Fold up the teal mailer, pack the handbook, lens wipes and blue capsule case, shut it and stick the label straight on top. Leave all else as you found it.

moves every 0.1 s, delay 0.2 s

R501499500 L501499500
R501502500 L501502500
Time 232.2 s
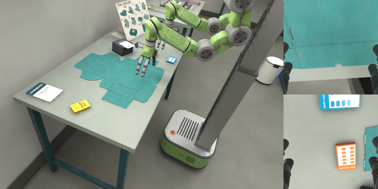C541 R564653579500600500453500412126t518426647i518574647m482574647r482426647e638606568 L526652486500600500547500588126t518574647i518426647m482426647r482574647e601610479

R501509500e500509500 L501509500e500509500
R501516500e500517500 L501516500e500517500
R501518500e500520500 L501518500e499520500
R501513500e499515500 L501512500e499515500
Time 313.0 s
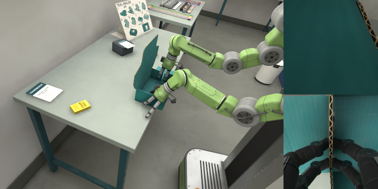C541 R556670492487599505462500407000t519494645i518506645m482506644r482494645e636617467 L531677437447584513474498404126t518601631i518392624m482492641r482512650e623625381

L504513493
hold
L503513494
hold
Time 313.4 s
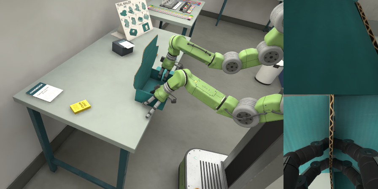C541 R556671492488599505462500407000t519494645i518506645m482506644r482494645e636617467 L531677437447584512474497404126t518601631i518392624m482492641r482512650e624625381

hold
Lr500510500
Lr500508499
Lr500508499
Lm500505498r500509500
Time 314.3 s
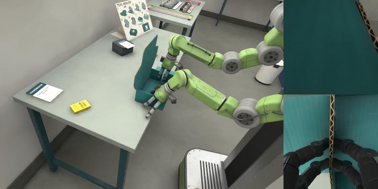C541 R556670492487599505462500407000t519494645i518506645m482506644r482494645e636617467 L532677437448584514472498404126t518601631i518393624m482494641r482525650e625625380

hold
L503509492504503503500r500498501
L503505492504505503500r500497501
L498504495505511503500r500497501
L492504499506516504500m500505498
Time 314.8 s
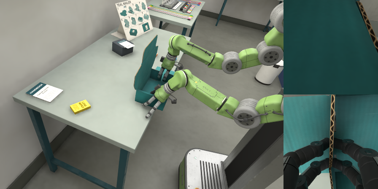C541 R556671492487599505462500407000t519494645i518506645m482506644r482494645e636617467 L532676436448584515471499404126t518601631i518393624m482496641r482524651e625625380

L493504499506514503500m500504499r500498499
Lr500494498
hold
Lr500488497
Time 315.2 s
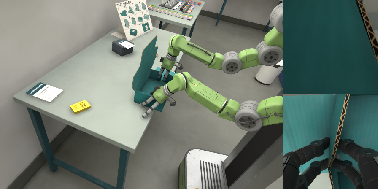C541 R556671492487599505462500407000t520495645i518507646m482507644r482495644e636617467 L531676437448582523459500409126t518601631i518393624m482502639r482529653e626626378

Lr500485497
Lr500482496
R502510501
R501508499 Lr500482496
R501506497
R499506494 L499505497505505501500
R498506493 L500505498505504501500
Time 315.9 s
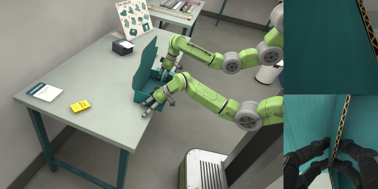C541 R555671492487599505462500407000t520495645i518507646m482507644r482495644e636617467 L530676437448582523459500409126t518601631i518393624m482503639r482528652e626626378

R499508494 L501504498503499500500r500482496
R500510497 L502503499501494500500
R501511498 L502500500500495498500r500482496
L502497501499498495500m500504499
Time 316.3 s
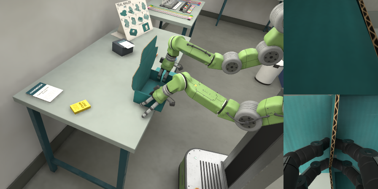C541 R555670490488599505462500407000t519494645i518506646m482506644r482494644e636617466 L530676436448583522461500408126t518601631i518393624m482503639r482526652e625626378

R502511500 L500494502499501492500r500487496
L499492502499502491500r500490497
L498494502500505493500r500492497
L497497501501508495500r500493497
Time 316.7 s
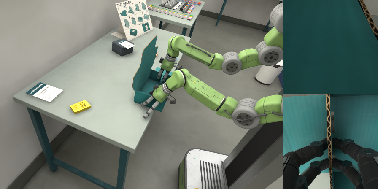C541 R554671489488599505462500407000t519494645i518506645m482506644r482494644e636617466 L531675435453586517466500406126t518601631i518393624m482501641r482522652e623624380

L497500500501509498500
L498500500501508499500
L499501500500505500500
hold
